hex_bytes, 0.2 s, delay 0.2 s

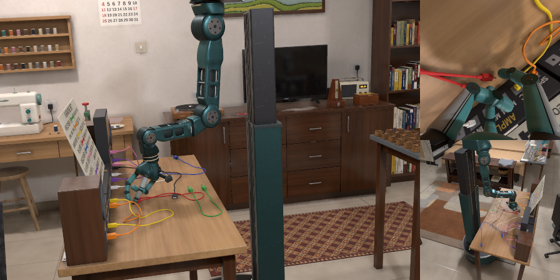R -311 612 1681, -44 82 -37, -63 -58 -52, 37, tips 0 30 107, 22 13 153, -22 13 152. Base. Camera 628, -1 23 97, 100 5 0

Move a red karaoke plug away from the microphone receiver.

8027F27FB800800800BFA800800800800800800800800800800800800
